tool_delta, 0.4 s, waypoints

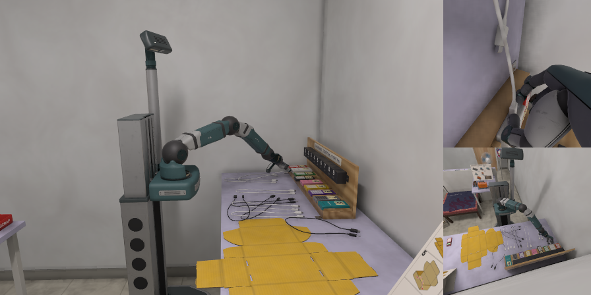R 419 534 1828, 82 57 -3, 0 5 100, 2, tips 19 34 106, 22 57 108, 7 45 63. Base. Camera 580, -1 20 98, 100 3 0

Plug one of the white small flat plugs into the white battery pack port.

R505500493499500499498t501519488i500482488m500500500 B500500500
